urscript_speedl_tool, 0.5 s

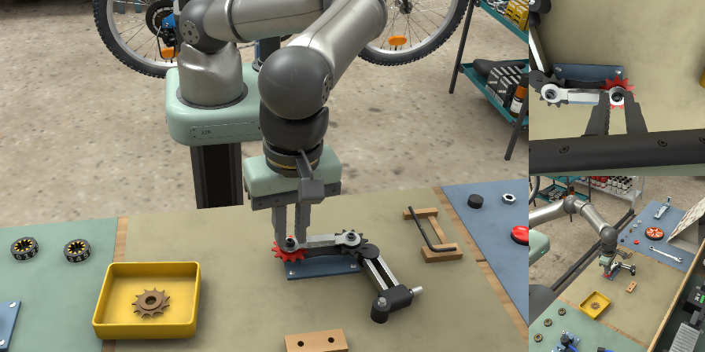R 30 491 502, 0 100 0, -96 0 -26, 16. Base. Camera 1426, -1 62 79, 100 1 0

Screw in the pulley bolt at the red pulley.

speedl(in_tool([0.000, 0.001, -0.007, 0.00, 0.00, -2.21]), a=5)
rq_move(217)
set_base([0.000, 0.000, 0.000])
